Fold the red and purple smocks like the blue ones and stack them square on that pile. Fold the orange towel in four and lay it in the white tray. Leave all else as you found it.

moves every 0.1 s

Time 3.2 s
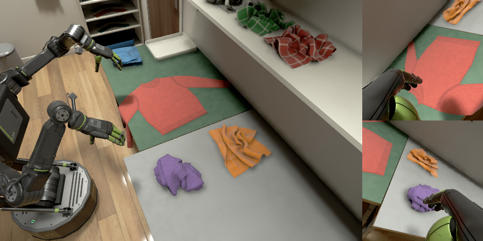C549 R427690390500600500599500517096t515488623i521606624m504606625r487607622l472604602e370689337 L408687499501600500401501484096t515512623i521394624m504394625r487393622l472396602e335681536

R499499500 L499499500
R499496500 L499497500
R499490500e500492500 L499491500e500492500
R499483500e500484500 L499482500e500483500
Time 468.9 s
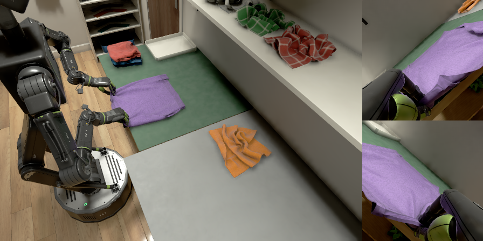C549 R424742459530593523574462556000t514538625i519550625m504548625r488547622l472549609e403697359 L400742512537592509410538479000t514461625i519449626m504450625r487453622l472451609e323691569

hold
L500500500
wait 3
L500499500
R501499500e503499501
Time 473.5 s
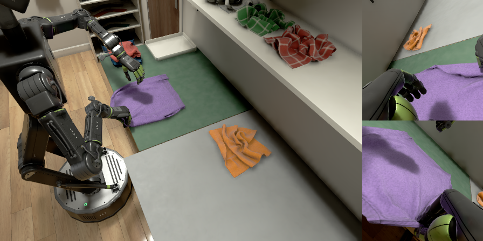C549 R425742460509599507579489560000t514538625i519550625m504548625r488547622l472549609e412697365 L437709503509599495414510550046t515484624i521423625m504423625r488423622l473420609e362661576

hold
hold
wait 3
R498499500 L498500500
hold
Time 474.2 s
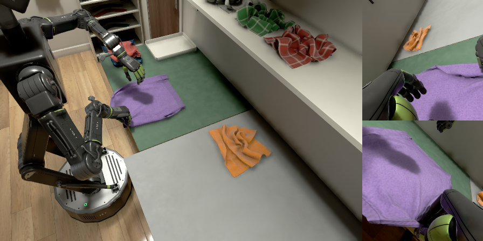C549 R425742460509599507579489560000t514538625i519550625m504548625r488547622l472549609e411697365 L437709503509599495414511550046t515484624i521423625m504423625r488423622l473420609e362661576

hold
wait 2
R498499500
R496499500 B502498500
R493499501 B505496500
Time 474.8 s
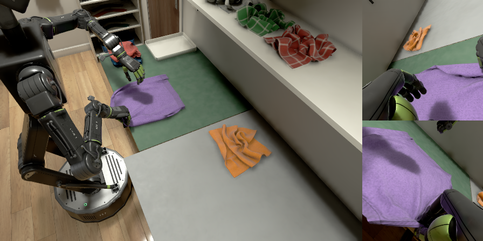C549 R424742460509599507579489560000t514538625i519550625m504548625r488547622l472549609e411697365 L437709503509599495414511550046t515484624i521423625m504423625r488423622l473420609e362661575

R492500501 L500499499 B508495500
R490500501 B509494499
R487499502 B510493499
R485499502e498505505 B511492499
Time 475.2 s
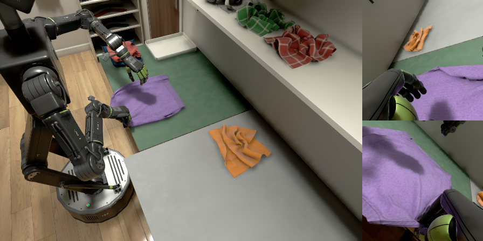C549 R425742460509599506580489560000t514538625i519550625m504548625r488547622l472549609e414700365 L442709502509599495414511550046t515484624i521423625m504423625r488423622l473420609e367661575

R485499502e498505505 B512492500
R486499502e495506505 B512492500
R486499503e493507504 B511492499
R487499502 B510493499
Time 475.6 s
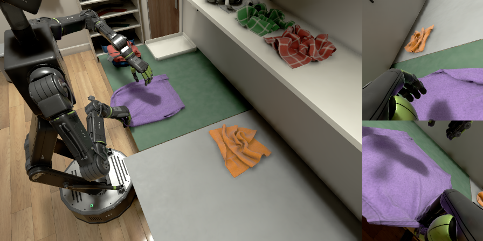C549 R425742460509599507580489559000t514538625i519550625m504548625r488547622l472549609e418702366 L449709501509599495414511550046t515484624i521423625m504423625r488423622l473420609e373661574

R489499501500499501500 B509494500
R491499502 B507495500
R494499502500500500500 B504497500
R496499500
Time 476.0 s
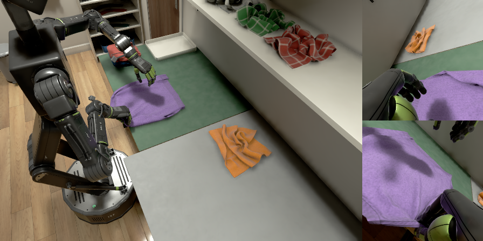C549 R425742460508599507579490560000t514538625i519550625m504548625r488547622l472549609e420704367 L453709500509599495414511550046t515484624i521423625m504423625r488423622l473420609e377661573

hold
hold
hold
hold
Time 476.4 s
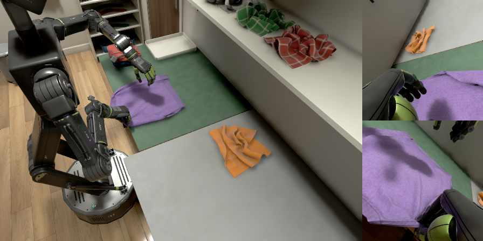C549 R425742460508599507579489560000t514538625i519550625m504548625r488547622l472549609e419704367 L452709500509599495414511550046t515484624i521423625m504423625r488423622l473420609e377661573

hold
hold
hold
hold
L505502496500502500500t500497500i500501500m500501500r500503500l500503500
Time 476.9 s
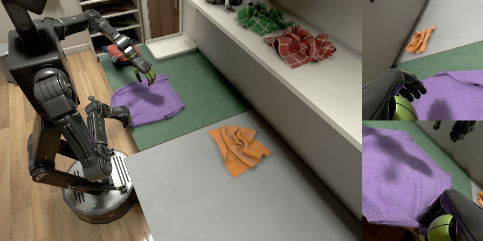C549 R425742460508599507579490560000t514538625i519550625m504548625r488547622l472549609e419704367 L452709500509599495414511550046t515484624i521423625m504423625r488423622l473420609e377661573

L513506491500504501500t501489498i500505499m500503499
L520510486501507501500t500495500i500502500m500502500r500502500
L525512482501508501500t501488498i500507499m500504499
L528514481501509501500t499504501i500500501m500501501
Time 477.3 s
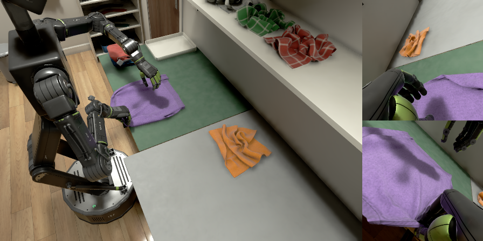C549 R425742460508599507579490560000t514538625i519550625m504548625r488547622l472549609e419704367 L461714495507600495419509558034t516476624i521427625m504426625r488425622l473423609e386662567

L527514481501509501500
L527513481501509500500m500499500
L527513481501509500500
L527513482501509500500
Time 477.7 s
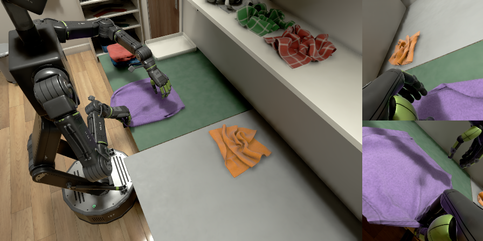C549 R425742460508599507579490560000t514538625i519550625m504548625r488547622l472549609e419704367 L473720486504600496428506569039t515480624i521426626m504426625r488425622l473423609e399664556

L527513482501509500500
L525512484501508500500
L521510486501507500500
L515507490501505500500
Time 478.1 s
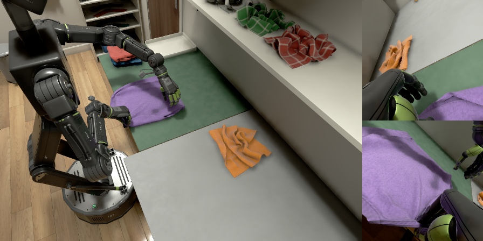C549 R425742460508599507579490560000t514538625i519550625m504548625r488547622l472549609e419704367 L485726479502600496437504578039t515480624i521426626m504426625r488425622l473423609e408668541

L509504493501503500500
L504501497501502499500
hold
hold
